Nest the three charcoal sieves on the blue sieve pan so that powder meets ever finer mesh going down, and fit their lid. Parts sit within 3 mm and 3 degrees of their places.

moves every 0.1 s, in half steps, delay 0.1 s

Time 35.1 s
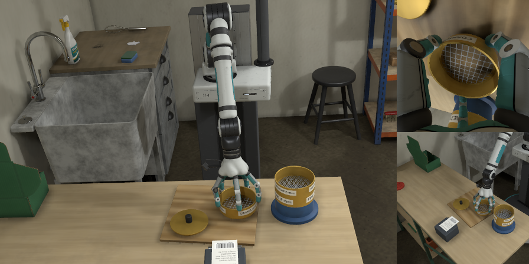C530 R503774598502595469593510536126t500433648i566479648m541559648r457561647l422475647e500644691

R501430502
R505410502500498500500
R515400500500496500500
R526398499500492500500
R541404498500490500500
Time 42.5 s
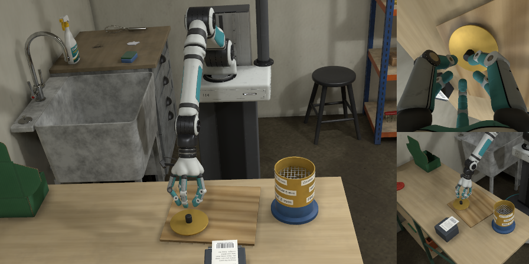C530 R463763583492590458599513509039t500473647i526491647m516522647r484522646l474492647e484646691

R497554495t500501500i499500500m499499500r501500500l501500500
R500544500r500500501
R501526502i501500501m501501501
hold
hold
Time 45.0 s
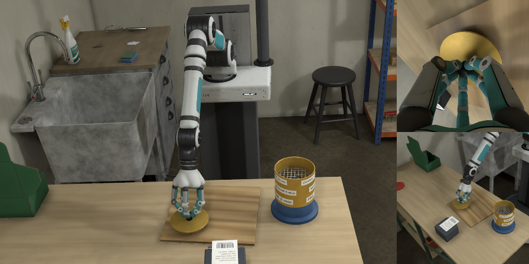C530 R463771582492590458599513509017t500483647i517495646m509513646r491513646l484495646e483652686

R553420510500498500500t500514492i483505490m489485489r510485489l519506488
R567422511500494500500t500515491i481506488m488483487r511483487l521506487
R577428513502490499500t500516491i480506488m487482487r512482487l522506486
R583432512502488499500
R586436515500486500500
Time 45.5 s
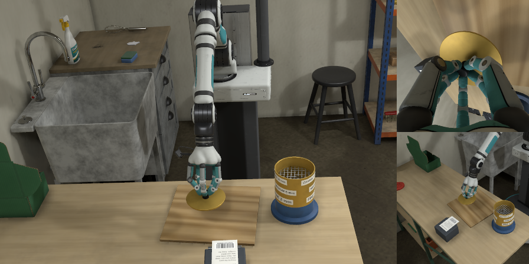C530 R481751584494590458598513514016t500483646i516495646m509513646r491513646l485496646e491640695

R588440514500484500500
R588442514502482499500
R589444516502482499500
R591444515502480499500
R591446515502480499500
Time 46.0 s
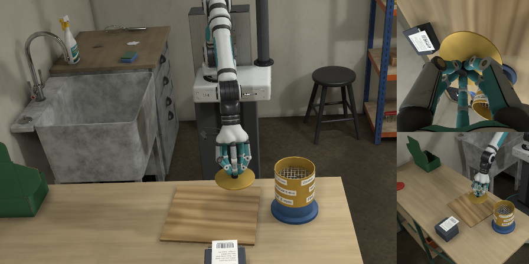C530 R506735587500591458595513530016t500483646i516495646m509513646r491512646l485496646e500632704

R593448514499482498500
R595452515499484498500
R596460517502484499500
R600470515502486499500
R595488515500490500500
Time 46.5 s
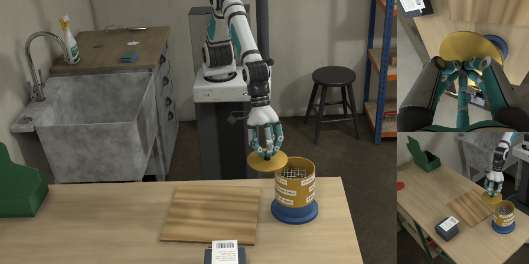C530 R533723591507591460589513545016t500483646i516495646m509513646r491512646l485496646e507629709

R588510514500494500500
R568526513
R542530509499498498500
R520522506
R506510504
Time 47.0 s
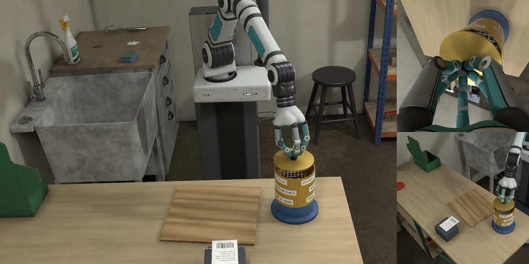C530 R552728593509591460587513548016t500483646i516495646m509513646r491512646l485496646e515632708

Rr511482487
R497496503
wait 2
R497508503
R498518505
R498518505
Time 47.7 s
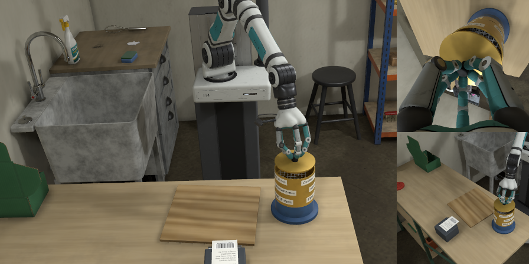C530 R553730594509591460587513549016t500483646i516495646m509513646r491512646l485495646e515632707

R497512503
R497510503
R496510502
R496510502
R497510503
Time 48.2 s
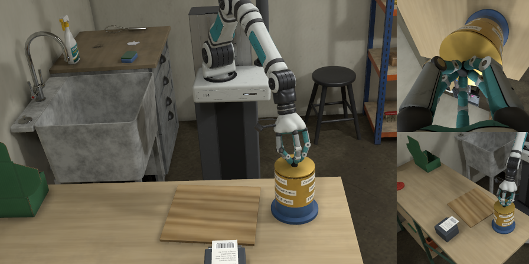C530 R552735594509591460586513549016t500483646i516495646m509513646r491512646l485495646e516633706

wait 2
Rt500508496i490503495m493491494r506490494l511503494
R497500503t500501500i500501500m500500501r501500500l501500500
R497498503t500499500i501500500m500501500r500501500l499500500
R497494503m501501500
R499478503t500499499i500500499r500500499l500500499
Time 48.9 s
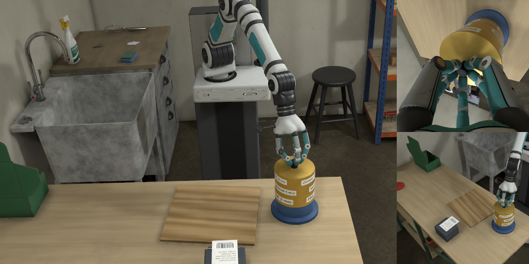C530 R552736594509591460586513549019t500482647i518494646m510514647r490514647l483495647e516633706

R497458503i501500499m501501499r500500499l500500499
R496436511t500496500i505498500m503504500r497504500l495498500
R494424520t500492500i509497501m505507500r494508501l492497501
R493424532t500489500i511496501m507509500r492510501l489496501
R490432540t500488500i512496501m507510500r492511500l488496500
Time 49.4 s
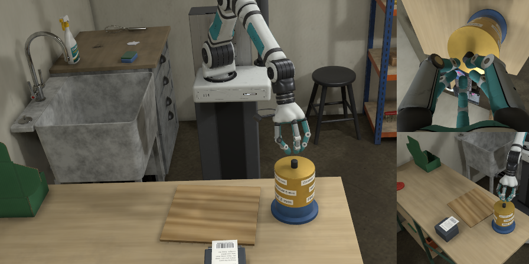C530 R552724596509591460587513548027t500477647i522493646m513518646r488517646l479494646e514629711

R489448538t500489500i512496500m508510500r492510500l488496500
R491464528t500489500i512496500m508510500r492510500l488496500
R496482515t500489500i512496500m507510500r493510500l488496500
Rt500491500m505508500r494508500l491497500
Rt500495500i504499500m503505500
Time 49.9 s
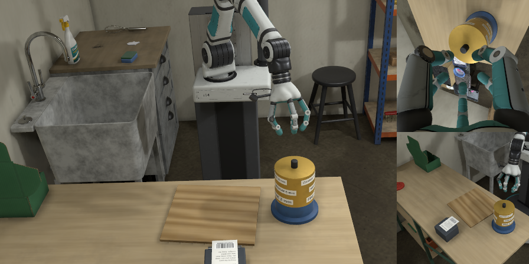C530 R550712604509591460587513549064t500460647i539487646m523532646r477532646l462488647e511624720

hold
hold
hold
hold
hold
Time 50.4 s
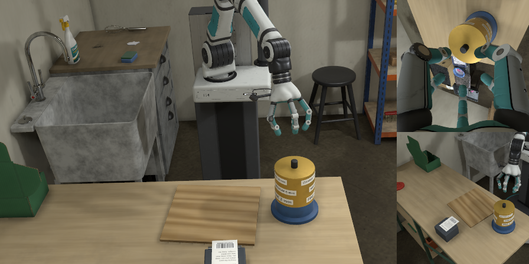C530 R550712604509591460587513549075t500455647i543486647m526537646r473537646l457486647e511624720

hold
hold
hold
hold
hold
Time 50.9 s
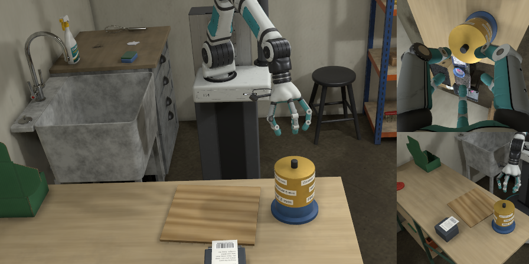C530 R550712604509591460587513549075t500455647i543486647m526537646r473537646l457486647e511624720

done
